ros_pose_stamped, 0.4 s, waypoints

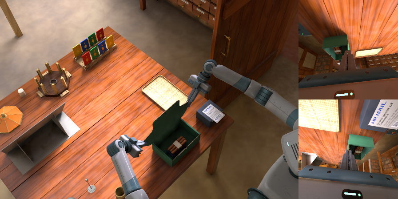R 735 -135 169, -3 67 -74, -100 -4 0, 2. L 722 211 169, 3 -67 -74, 100 4 0, 2. Base. Camera 14 688 1848, 45 -34 -83, -67 -74 -6
right_pose: {position: {x: 0.7349, y: -0.1348, z: 0.1695}, orientation: {x: -0.672, y: 0.648, z: 0.259, w: 0.249}}
right_gripper: {position: 0.0017}
left_pose: {position: {x: 0.7217, y: 0.2108, z: 0.1692}, orientation: {x: 0.646, y: 0.673, z: -0.249, w: 0.259}}
left_gripper: {position: 0.0017}
base: {forward: 0.0000, left: 0.0000, turn_left: 0.000}

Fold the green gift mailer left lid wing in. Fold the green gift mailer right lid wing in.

right_pose: {position: {x: 0.7242, y: -0.1340, z: 0.1692}, orientation: {x: -0.617, y: 0.701, z: 0.236, w: 0.270}}
right_gripper: {position: 0.0000}
left_pose: {position: {x: 0.7114, y: 0.2097, z: 0.1688}, orientation: {x: 0.591, y: 0.722, z: -0.228, w: 0.277}}
left_gripper: {position: 0.0000}
